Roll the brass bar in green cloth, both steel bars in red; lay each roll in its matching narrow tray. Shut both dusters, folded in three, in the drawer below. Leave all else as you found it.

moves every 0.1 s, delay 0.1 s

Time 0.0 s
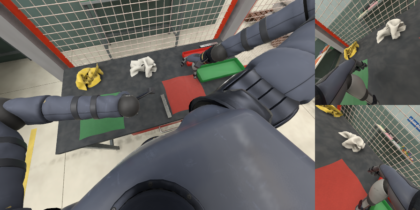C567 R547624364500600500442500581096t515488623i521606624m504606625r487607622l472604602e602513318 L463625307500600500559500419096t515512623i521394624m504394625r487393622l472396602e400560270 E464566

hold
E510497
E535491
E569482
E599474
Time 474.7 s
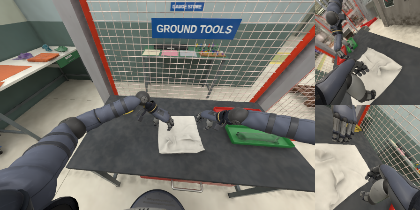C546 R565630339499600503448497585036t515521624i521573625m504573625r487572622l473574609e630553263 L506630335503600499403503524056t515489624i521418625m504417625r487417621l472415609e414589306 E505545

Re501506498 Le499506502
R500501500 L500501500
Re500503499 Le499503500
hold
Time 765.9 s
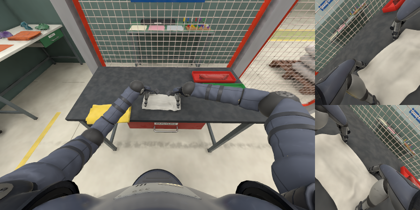C553 R530639369501600498479503598096t515488623i521606624m504606625r487607622l472603603e599567303 L481639373500600498479498402096t515512623i521395624m504393625r487393622l472395602e428610289 E500552

R500501490 L500501488m500503500
R500500489m499499501 L500501488
R500500490 L500501488
R500501492 L500501490
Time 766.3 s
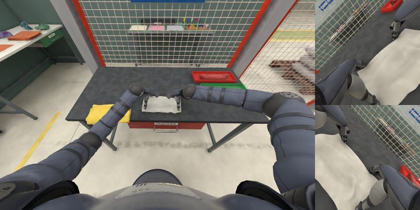C553 R530639364501600498479502598096t515488623i521606624m504606625r487607622l472603603e602567301 L481639367500600498479498402096t515512623i521395624m504394625r487393622l472395602e426612285 E500552

R500501493 L500501493
hold
Lm500501501
hold
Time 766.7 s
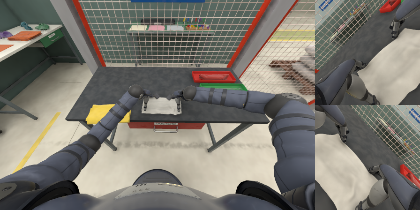C553 R530639363501600498479502598096t515488623i521606624m503607625r487607622l472603603e602567300 L481639365500600498479498402096t515512623i521395624m504394625r487393622l472395602e425613284 E500552

Rm501498500
L501501499m501500500
R499501497 L501501497
R499501494 L500501493
R500501492 L500501490
R501500491 L500501489
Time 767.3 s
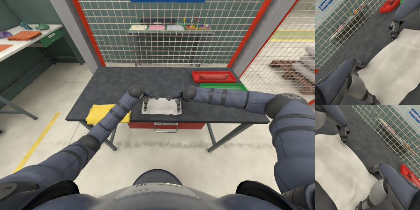C553 R530639361501600498479502598096t515488623i521606624m504607625r487607622l472603603e603567300 L481639363500600498479498402096t515512623i521395624m504393625r487393622l472395602e425614283 E500552

R500500490m500498501 L500501488
R500501491m500499501 L500501488m500502501
R500501490 L500501488
R500501490 L500501488m499503501e494502495
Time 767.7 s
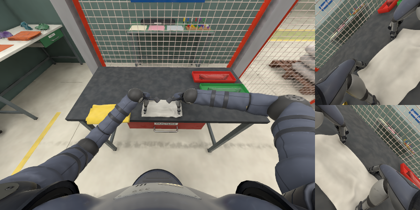C553 R530639357501600498479502598096t515488623i521606624m504607625r487607622l472603603e605568298 L481639358500600498479498402096t515512623i521395624m505392625r487393622l472395602e423616279 E500552

R500501490 L500501488
R500501491 L499501488
R500501490 L499501488m500504501
R500501490m500497500 L500501488
